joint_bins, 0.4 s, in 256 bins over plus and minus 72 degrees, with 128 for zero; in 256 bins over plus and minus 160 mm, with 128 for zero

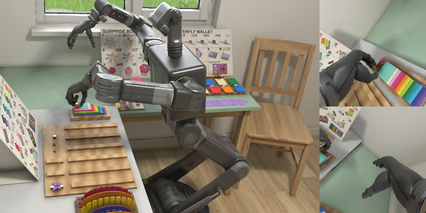R joints 100 99 -59 122 -88 84 -155, 368 -429 254, 0 0 -100, 100 0 0, 96, tips 15 -12 123, 21 106 124, 4 106 125, -13 107 122, -28 104 102. L joints 107 -3 -103 98 59 -66 82, 434 -173 74, 0 0 -100, -87 49 0, 19, tips 15 -30 124, 23 -64 125, 6 -64 125, -10 -40 66, -22 -40 59. Torso joints 191. Base. Camera 711 1493 1060, -33 -80 -50, -94 33 10

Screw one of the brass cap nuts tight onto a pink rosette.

128 128 128 128 128 128 128 255 128 128 128 128 128 128 128 128 128 128 128 128 128 128 128 110 112 144 111 119 77 165 20 128 122 128 128 132 128 128 133 128 128 128 128 128 129 129 129 128 128 128
